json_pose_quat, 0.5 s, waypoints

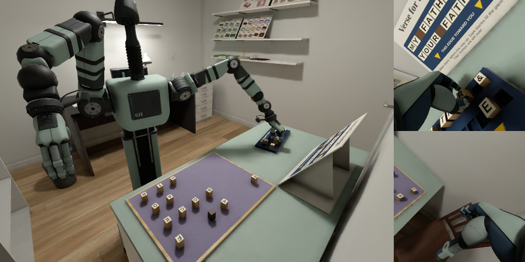R 482 -291 303, 0 0 -100, 100 0 0, 81, tips 13 -10 103, 18 89 104, 3 90 105, -11 90 102. L 400 635 45, 0 0 -100, -94 -35 0, 7, tips 13 -26 104, 13 -53 105, 5 -37 52, -8 -36 47. Base. Camera 945 -213 561, -77 46 -45, 52 86 -1
{"right": {"position": [0.482, -0.291, 0.303], "rotation": [0.001, -0.707, -0.707, 0.001], "gripper": 0.081, "thumb": [0.013, -0.010, 0.103], "index": [0.018, 0.089, 0.104], "middle": [0.003, 0.090, 0.105], "ring": [-0.011, 0.090, 0.102]}, "left": {"position": [0.400, 0.635, 0.045], "rotation": [0.002, 0.823, -0.569, 0.000], "gripper": 0.007, "thumb": [0.013, -0.026, 0.104], "index": [0.013, -0.053, 0.105], "middle": [0.005, -0.037, 0.052], "ring": [-0.008, -0.036, 0.047]}, "base": [0.000, 0.000, 0.000]}

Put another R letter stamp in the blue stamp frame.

{"right": {"rotation": [0.001, -0.707, -0.707, 0.000]}, "left": {"position": [0.400, 0.635, 0.035], "rotation": [0.001, 0.820, -0.572, 0.000], "gripper": 0.000, "thumb": [0.014, -0.042, 0.099], "index": [0.015, -0.039, 0.099]}}
